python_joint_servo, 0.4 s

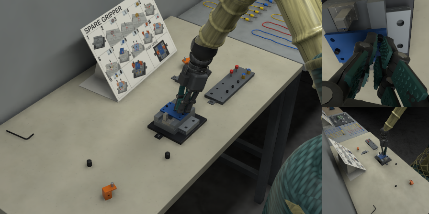R joints 142 5 -14 110 40 -36 63, 709 -315 85, 11 28 -95, -93 36 -1, 8. Torso joints 613. Base. Camera -110 747 1164, 51 -59 -63, -75 -66 0
arm.servo_j([2.473, 0.091, -0.245, 1.923, 0.692, -0.623, 1.107])
arm.gripper.move(0.008)
torso.move(0.613)
base.move(0.000, 0.000, 0.000)

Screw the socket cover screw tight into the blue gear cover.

arm.servo_j([2.482, -0.019, -0.292, 2.000, 0.998, -0.465, 1.534])
arm.gripper.move(0.000)
